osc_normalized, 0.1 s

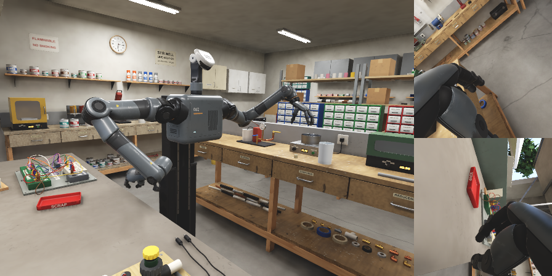R 4 -347 82, -67 23 -71, -52 -82 23, 9, tips 17 29 123, 25 65 125, 6 44 75, -13 40 67. L 333 635 357, 0 0 -100, -100 0 0, 96, tips 17 13 122, 29 -106 123, 6 -107 125, -18 -107 121. Base. Camera 1029 -831 503, -72 67 -17, 68 73 2

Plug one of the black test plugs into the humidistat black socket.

[0.000, 0.000, 0.000, 0.000, 0.000, 0.000, 0.80, 0.000, 0.000, 0.000, 0.000, 0.000, 0.000, 0.000, 0.000, 0.000, 0.000, 0.000, 0.000, 0.000, 0.000, 0.000, 0.000, 0.000, 0.000, -1.00, 0.000, 0.000, 0.000, 0.000, 0.000, 0.000, 0.000, 0.000, 0.000, 0.000, 0.000, 0.000, 0.200, 0.000, 0.002]
